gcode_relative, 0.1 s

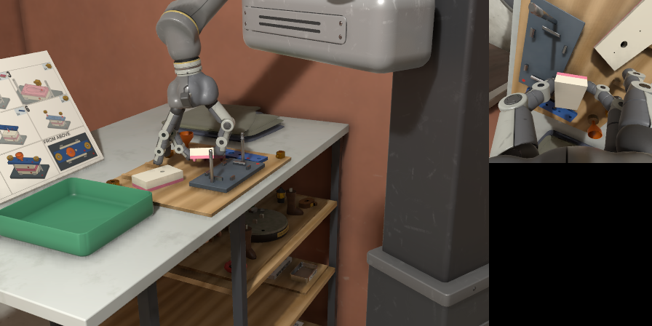R 612 -17 61, -8 -10 -99, 64 76 -13, 52, tips 0 -39 176, 30 100 174, 0 36 178, -30 98 175. Base. Camera -502 586 470, 79 -51 -33, -55 -84 -3

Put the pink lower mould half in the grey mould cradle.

G91 G1 X1.4 Y4.3 Z6.8 A1.1 B-0.8 C2.9 S37.3
